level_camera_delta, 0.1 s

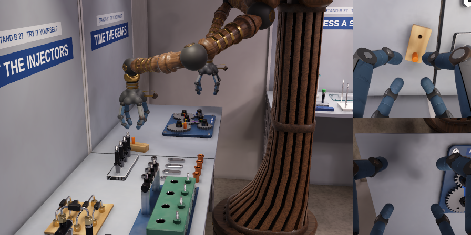R 193 594 2569, 0 100 0, -80 0 -60, 120, tips 0 -70 179, 69 0 179, 0 70 179, -69 0 179. L -209 613 1937, 1 100 1, 58 0 -82, 56, tips 0 38 178, 38 0 178, 0 -38 179, -37 0 179. Base. Camera 742, 0 29 96, 100 0 0

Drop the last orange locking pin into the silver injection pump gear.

R500500500500500500501t500500500i500500500m500501500r500500500 L492500493499498501499t500500500i500500500m500500500r500500500 B500500500
